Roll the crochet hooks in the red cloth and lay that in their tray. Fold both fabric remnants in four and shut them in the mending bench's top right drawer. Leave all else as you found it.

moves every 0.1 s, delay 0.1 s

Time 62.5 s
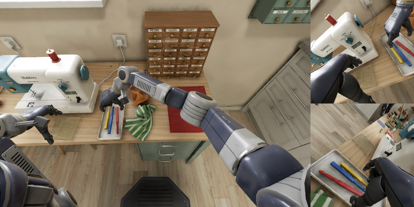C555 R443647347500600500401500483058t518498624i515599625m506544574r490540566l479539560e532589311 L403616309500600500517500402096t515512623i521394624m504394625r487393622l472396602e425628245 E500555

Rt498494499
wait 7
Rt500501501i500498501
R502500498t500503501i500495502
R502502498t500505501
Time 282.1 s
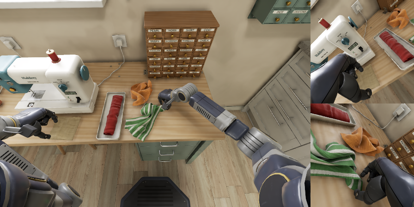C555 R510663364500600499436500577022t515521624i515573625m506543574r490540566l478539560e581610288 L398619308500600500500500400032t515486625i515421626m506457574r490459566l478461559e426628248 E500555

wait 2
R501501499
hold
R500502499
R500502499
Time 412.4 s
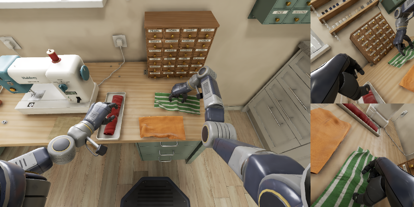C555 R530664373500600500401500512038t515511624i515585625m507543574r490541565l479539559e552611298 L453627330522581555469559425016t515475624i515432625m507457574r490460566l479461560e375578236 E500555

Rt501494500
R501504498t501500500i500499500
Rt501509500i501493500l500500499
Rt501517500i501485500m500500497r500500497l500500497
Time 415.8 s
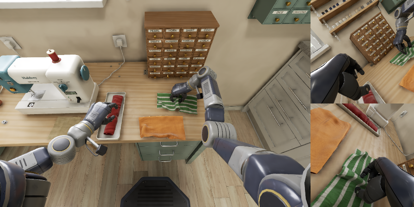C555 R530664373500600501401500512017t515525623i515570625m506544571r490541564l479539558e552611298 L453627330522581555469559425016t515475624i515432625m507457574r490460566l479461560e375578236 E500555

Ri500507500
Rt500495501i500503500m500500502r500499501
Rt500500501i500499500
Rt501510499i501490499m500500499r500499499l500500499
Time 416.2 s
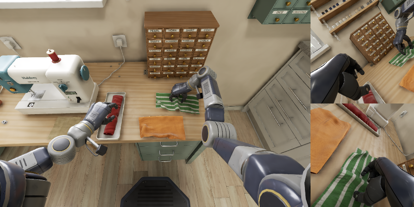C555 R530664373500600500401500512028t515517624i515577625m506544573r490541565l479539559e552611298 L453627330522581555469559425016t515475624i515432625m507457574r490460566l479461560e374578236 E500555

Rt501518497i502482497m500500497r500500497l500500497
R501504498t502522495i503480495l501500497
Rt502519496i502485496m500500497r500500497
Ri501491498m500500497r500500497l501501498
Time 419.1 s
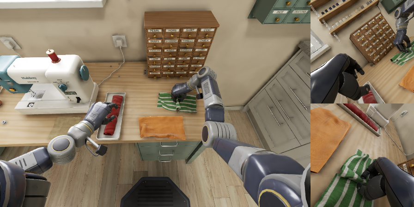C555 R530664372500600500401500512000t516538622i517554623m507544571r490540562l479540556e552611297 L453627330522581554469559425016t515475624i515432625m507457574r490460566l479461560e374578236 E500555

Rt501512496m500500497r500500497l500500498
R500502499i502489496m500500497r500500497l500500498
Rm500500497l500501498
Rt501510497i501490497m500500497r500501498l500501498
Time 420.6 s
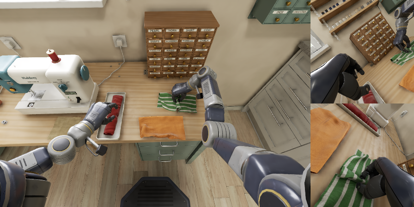C555 R530664373500600500401500512000t516538623i518554624m507545562r490543556l478542551e552611298 L453627330522581555469559425016t515475624i515432625m507457574r490460566l479461560e374578236 E500555

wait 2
R500502498
R500501498
R501499497
R501497497
R501495498i501485493
R500492499t501516494
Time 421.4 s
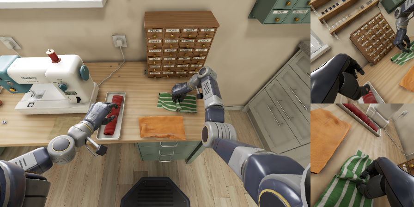C555 R530663372500600500401500512000t516539623i518554624m507545562r490543556l478542551e552611297 L453627330522581554469559425016t515475624i515432625m507457574r490460566l479461560e374578236 E500555

R500491499
R500490499
R501490499
R501490499
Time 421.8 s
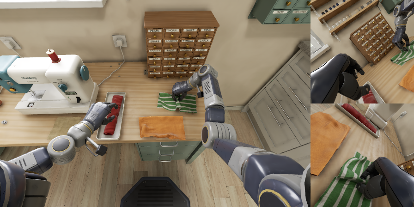C555 R530660372500600500401500512000t515539623i517554624m507545562r490543556l478542551e552611297 L453627330522581554469559425016t515475624i515432625m507457574r490460566l479461560e374578236 E500555

R501489499
R500488498
R500488498
R500487499
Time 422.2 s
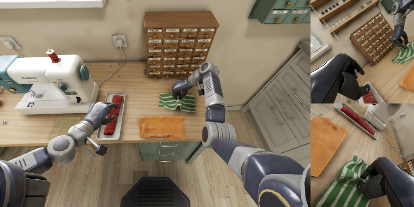C555 R530655372500600500401500512000t515539623i517554624m507545562r490543556l478542551e551611297 L453627330522581554469559425016t515475624i515432625m507457574r490460566l479461560e374578236 E500555

R501485499
R501485499
R501486498
R500488498
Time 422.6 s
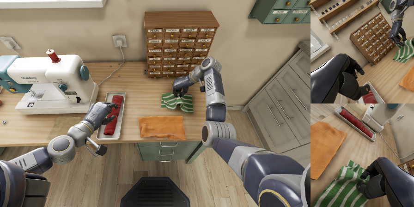C555 R530649372500600500401500512000t515539623i517554624m507545562r490543556l478542551e551611298 L453627330522581554469559425016t515475624i515432625m507457574r490460566l479461560e374578236 E500555

R500490498
R501493499
R501496499
hold
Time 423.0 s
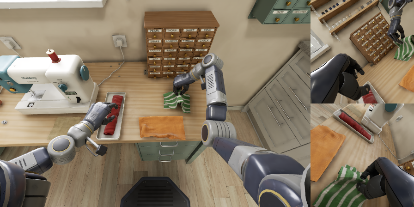C555 R530645371500600500401500512000t515539623i517554624m507545562r490543556l478542551e551610298 L453627330522581554469559425016t515475624i515432625m507457574r490460566l479461560e374578236 E500555

hold
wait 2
R501496499
R501491499500500501500
R501486499500501501500
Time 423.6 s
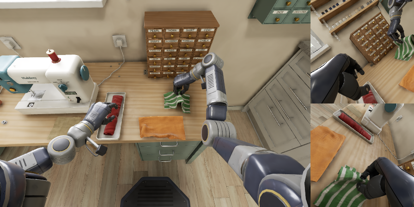C555 R530644371500600500401500512000t515539623i517554624m507545562r490543556l478542551e551610298 L453627330522581554469559425016t515475624i515432625m507457574r490460566l479461560e374578236 E500555

R501483499500502501500
R500480499500501502500
R500477499500501502500
R501478498500502501500
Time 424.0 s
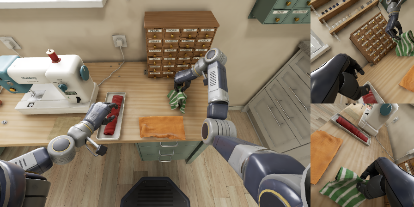C555 R530637371498600500401498514000t515539623i517554624m507545562r490543556l478542551e551609299 L453627330522581554469559425016t515475624i515432625m507457574r490460566l479461560e374578236 E500555

R501479498500502501500
R501481498500501502500
R502482498501502502500
R503485497501504502500
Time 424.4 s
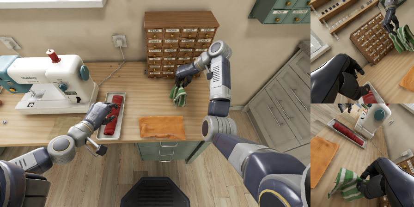C555 R530628371496600500401496516000t515539623i517554624m507545562r490543556l478542551e551607301 L453627330522581554469559425016t515475624i515432625m507457574r490460566l479461560e374578236 E500555

R504486496501507503500
R506487495501509503500
R509487495501509503500
R512488494501509504500
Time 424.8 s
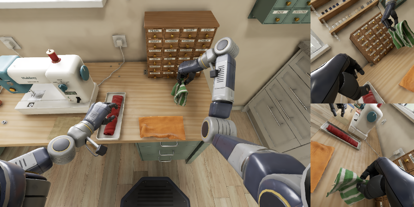C555 R531622370492600503404492526000t515539623i517554624m507545562r490543556l478542551e551609299 L453627330522581554469559425016t515475624i515432625m507457574r490460566l479461560e374578236 E500555

R515489494501510504500
R518489493501510503500
R520489492501510503500
R521491491502510503500
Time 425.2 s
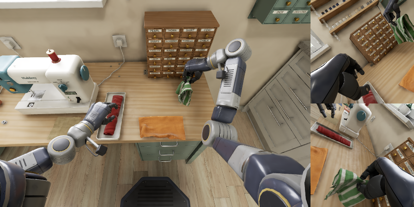C555 R537617368488599506409486539000t515539623i517554624m507545562r490543556l478542551e552611297 L453627330522581554469559425016t515475624i515432625m507457574r490460566l479461560e374578236 E500555

R522492491502509503500
R521494492501508503500
R519495493501507503500
R515497494500506502500
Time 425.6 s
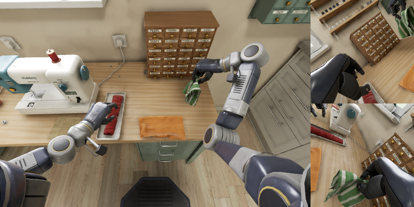C555 R546614365484598510416481551000t515539623i517554624m507545562r490543556l478542551e554614294 L453627330522581554469559425016t515475624i515432625m507457574r490460566l479461560e374578236 E500555

R510498495500504501500
R505499497
hold
hold
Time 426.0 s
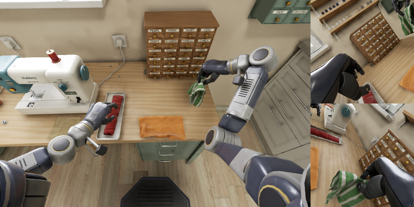C555 R550613363483598512420479556000t515539623i517554624m507545562r490543556l478542551e555615292 L453627330522581554469559425016t515475624i515432625m507457574r490460566l479461560e374578236 E500555

hold
hold
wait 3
R501499495500501500500
R502498491
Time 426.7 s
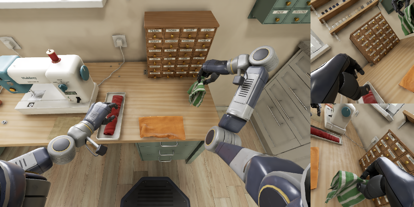C555 R551613363483598512420479556000t515539623i517554624m507545562r490543556l478542551e555615293 L453627330522581554469559425016t515475624i515432625m507457574r490460566l479461560e374578236 E500555

R504498487500502500500
R505499483
R505499479500502500500
R505498477500503500500
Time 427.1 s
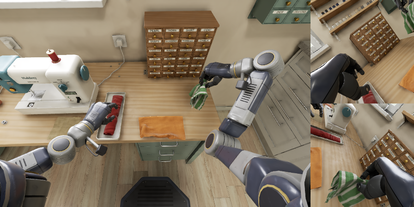C555 R552613357483598512421479558000t515539623i517554624m507545562r490543556l478542551e555617290 L453627330522581554469559425016t515475624i515432625m507457574r490460566l479461560e374578236 E500555

R506498476500503500500
R506498476500503500500
R505498478500502500500e505507487
R504498482500502500500e509507487
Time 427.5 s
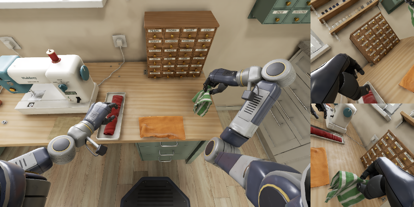C555 R554612347484598513424479562000t515539623i517554624m507545562r490543556l478542551e555621284 L453627330522581554469559425016t515475624i515432625m507457574r490460566l479461560e374578236 E500555

R504499486e508505489
R502499490e505503493
R501499494
hold
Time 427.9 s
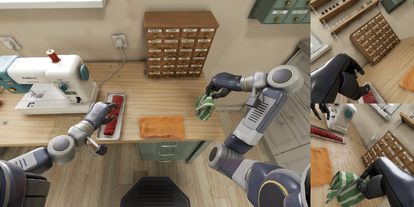C555 R555611342484598514425479563000t515539623i517554624m507545562r490543556l478542551e558623280 L453627330522581554469559425016t515475624i515432625m507457574r490460566l479461560e374578236 E500555

hold
hold
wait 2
B497498500
B488492500
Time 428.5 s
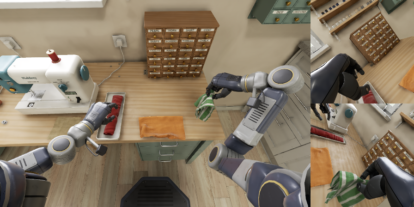C555 R556611342484598513425479563000t515539623i517554624m507545562r490543556l478542551e558623279 L453627330522581554469559425016t515475624i515432625m507457574r490460566l479461560e374578236 E500555

B478485500
B468478500
R504499495501501501500 B460472500
B453467500
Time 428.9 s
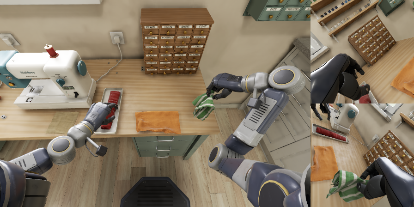C556 R561615334484598513425480563000t515539623i517554624m507545562r490543556l478542551e562626273 L459630323523581554469559425016t515475624i515432625m507457574r490460566l479461560e379582230 E500555

B449465499
B448464499
R500499500 B449465500
B451467500
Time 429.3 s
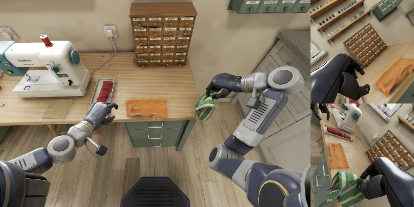C555 R560613335484598514426479564000t515539623i517554624m507545562r490543556l478542551e560625275 L457628324523581554469559426016t515475624i515432625m507457574r490460566l479461560e376580233 E500555

B456470500
B463474500
B471480500
B481487500
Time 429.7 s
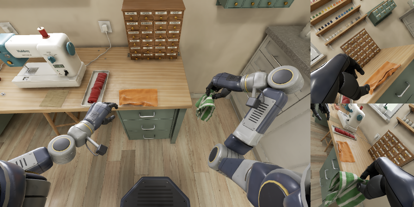C555 R558609339484598514426479563000t515539623i517554624m507545562r490543556l478542551e559621278 L455624327522581555469559426016t515475624i515432625m507457574r490460566l479461560e375577235 E500555

B492494500
hold
hold
hold
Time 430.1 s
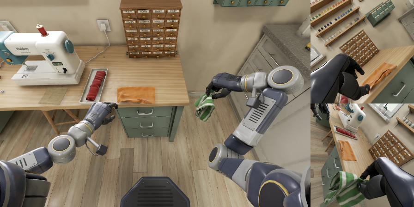C555 R559612339484598514426479563000t515539623i517554624m507545562r490543556l478542551e561624276 L456627328522581554469559425016t515475624i515432625m507457574r490460566l479461560e377579234 E500555

hold
hold
L501499498
hold
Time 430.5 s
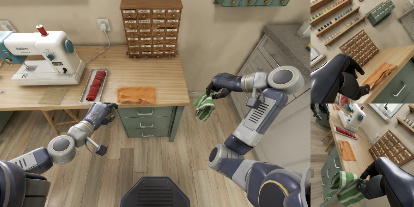C555 R555608338484598514425479563000t515539623i517554624m507545562r490543556l478542551e557620276 L452623327522581555469559425016t515475624i515432625m507457574r490460566l479461560e374575232 E500555

R500502500 L500502500
R500506500e500506501 L500506500e500506501
R500511499e500512501 L500511499e499512502
R500517499e500518501 L501517499e500517501
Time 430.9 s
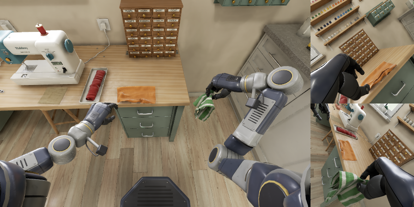C555 R560617344484598514425479563000t515539623i517554624m507545562r490543556l478542551e562627281 L457632333522581554469559425016t515475624i515432625m507457574r490460566l479461560e379583238 E500555

R500522499e500521498 L501522499e501523500
R501526499e499523497 L500526499e502526498
R501524499e499522498 L500524499e501525498
R500521499e500521500 L500521499e500522500
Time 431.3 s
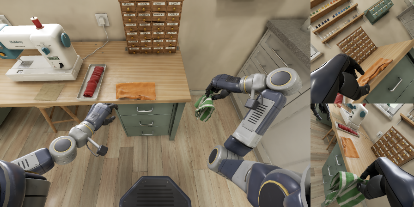C555 R557616339484598514426479563000t515539623i517554624m507545562r490543556l478542551e558625275 L454632328523581554469559425016t515475624i515432625m507457574r490460566l479461560e375582233 E500555

R500520499e500521501 L500520499e499520501
R501520499e500521501 L500520499e499520502
R500520499e501521501 L501520499e499520502
R500521499e500521500 L501521499e500522501
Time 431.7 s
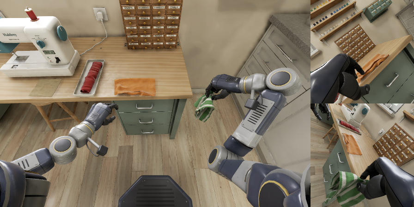C555 R558616338484598514426479564000t515539623i517554624m507545562r490543556l478542551e559625274 L455631327523581554468559426016t515475624i515432625m507457574r490460566l479461560e377582233 E500555

R501521499e500521500 L500521499e500521500
R501519499e501520501 L500519499e499519501
R500518499e501520501 L500519499e499519502
R500519499e500520501 L500519499e500520501
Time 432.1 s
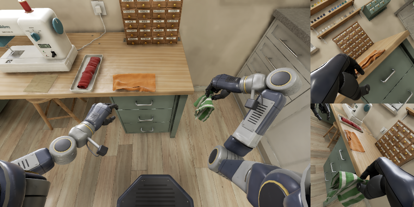C556 R555618333484598514426479564000t515539623i517554624m507545562r490543556l478542551e556627269 L452633322523581554469559426016t515475624i515432625m507457574r490460566l479461560e373584227 E500555

R500520499e500520500 L500520499e500521501
R500518499e500519502 L501518499e499519502
R501513499e501517505 L501513499e497514504
R501507499e501510504 L500506499e498507503
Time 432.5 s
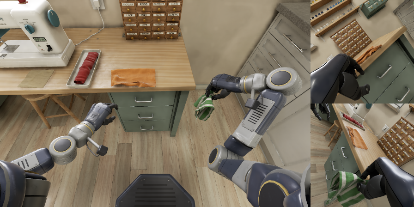C556 R558618337484598514426479564000t515539623i517554624m507545562r490543556l478542551e560627273 L456633326523581554469559426016t515475624i515432625m507457574r490460566l479461560e377584232 E500555

hold
R500499499
hold
hold
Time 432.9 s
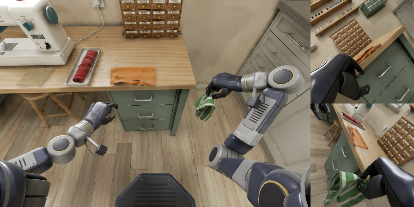C554 R559611341484598514426479564000t515539623i517554624m507545562r490543556l478542551e561623279 L456626331523581554468559426016t515475624i515432625m507457574r490460566l479461560e377578237 E500555

hold
hold
hold
hold
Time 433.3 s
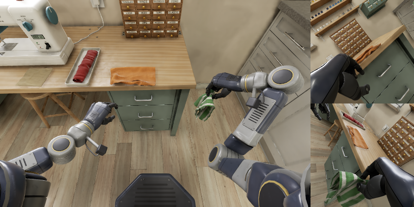C554 R559611341484598514426479564000t515539623i517554624m507545562r490543556l478542551e561623278 L456627331523581554468559426016t515475624i515432625m507457574r490460566l479461560e377578237 E500555

hold
hold
hold
hold
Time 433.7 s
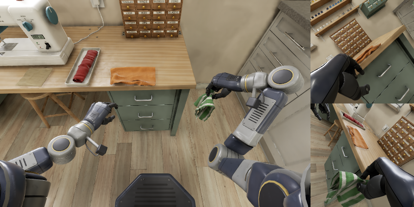C554 R559611341484598514426479564000t515539623i517554624m507545562r490543556l478542551e561623278 L456627331523581554468559426016t515475624i515432625m507457574r490460566l479461560e377578237 E500555

hold
hold
hold
hold
Le504508493
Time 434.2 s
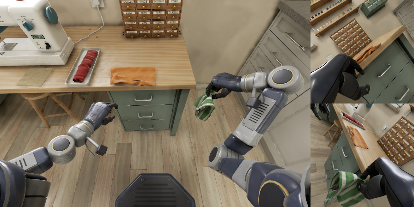C554 R559611341484598514426479564000t515539623i517554624m507545562r490543556l478542551e561623278 L456627331523581554468559426016t515475624i515432625m507457574r490460566l479461560e377578237 E500555

Le509517484
Le512520481
Le511517484
Le511515487
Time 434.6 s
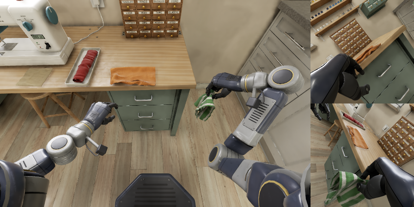C554 R559611341484598514426479564000t515539623i517554624m507545562r490543556l478542551e561623279 L456627331523581554468559426016t515475624i515432625m507457574r490460566l479461560e380584231 E500555

Le510514488
hold
hold
hold
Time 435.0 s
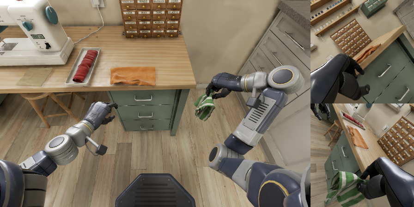C554 R559611341484598514426479564000t515539623i517554624m507545562r490543556l478542551e561623279 L456626331523581554468559426016t515475624i515432625m507457574r490460566l479461560e384589226 E500555

L502503503501500500500
L503506507503501499500t500501500i500499500
L505510511505501498500
L506512514505501497500t500502500i500498500e518527500
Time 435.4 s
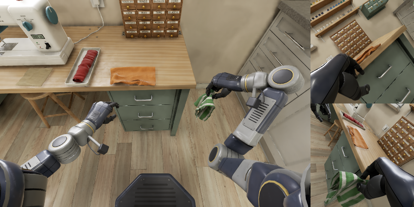C554 R559611341484598514426479564000t515539623i517554624m507545562r490543556l478542551e561623279 L457628333524579556468561428017t515475624i515431625m507457574r490460566l479461560e386592226 E500555

L506511513505501498500e514520505
L505509510504501498500e511515505
L505508508503501498500e510514503
L504508508503501499500e508512505
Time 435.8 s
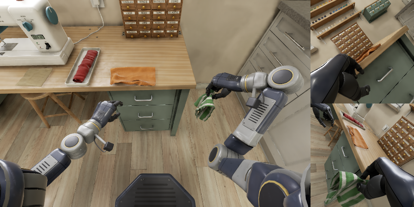C554 R559612341484598514426479564000t515539623i517554624m507545562r490543556l478542551e561623278 L460633339528574561470567432019t515477624i515430625m507457574r490460566l479461560e392602227 E500555

L505510509504500499500t501501500i500499500e501505513
L508514513506501498500e487495533
L512517517508502496500t500502500i500498500
L514519519509501496500
